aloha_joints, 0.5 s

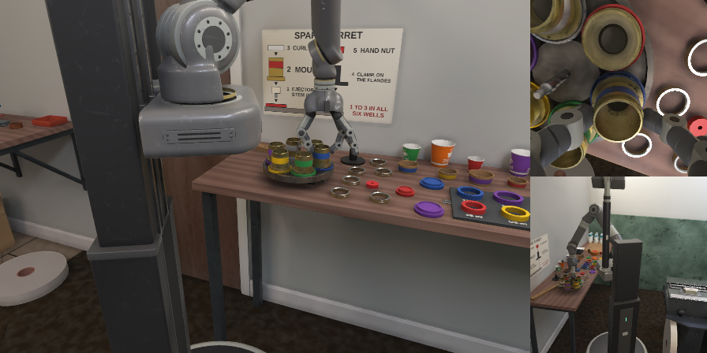R joints -28 39 22 118 -38 33 69, 381 346 110, 1 1 -100, 100 -8 1, 43, tips 0 -35 175, 30 103 174, 0 31 178, -30 95 176. Torso joints 890. Base. Camera 115 -693 458, 8 92 -39, 100 -9 -1
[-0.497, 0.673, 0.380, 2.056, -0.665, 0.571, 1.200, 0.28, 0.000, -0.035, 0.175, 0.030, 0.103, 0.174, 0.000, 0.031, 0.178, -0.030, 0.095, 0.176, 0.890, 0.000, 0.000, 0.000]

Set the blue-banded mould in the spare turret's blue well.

[-0.502, 0.681, 0.372, 2.058, -0.668, 0.555, 1.210, 0.18, 0.000, -0.006, 0.165, 0.030, 0.109, 0.170, 0.000, -0.011, 0.159, -0.030, 0.095, 0.176, 0.891, 0.000, 0.000, 0.000]
